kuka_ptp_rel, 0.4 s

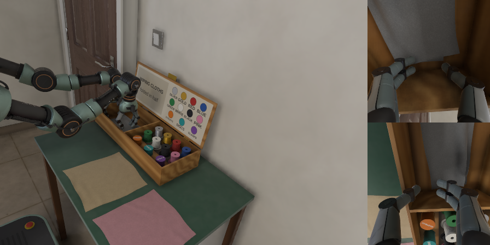R joints 46 -14 67 -5 -113 8, 617 -104 96, 0 9 -100, 100 -1 0, 32, tips 0 -26 145, 12 24 146, -12 24 147. L joints 56 -15 37 -14 -95 1, 658 112 38, 0 10 -99, -98 18 2, 53, tips 0 35 145, 12 -35 146, -12 -35 146. Torso joints 659. Base. Camera 83 -994 736, 63 60 -50, 74 -66 13

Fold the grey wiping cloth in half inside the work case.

R: GRIP(32.6)
L: PTP_REL {A1 1.00, A2 0.78, A3 -1.25, A4 3.01, A5 1.39, A6 -2.80}
L: GRIP(57.8)
L: SET_thumb({thumb_x 0.0, thumb_y 1.6, thumb_z -0.2})
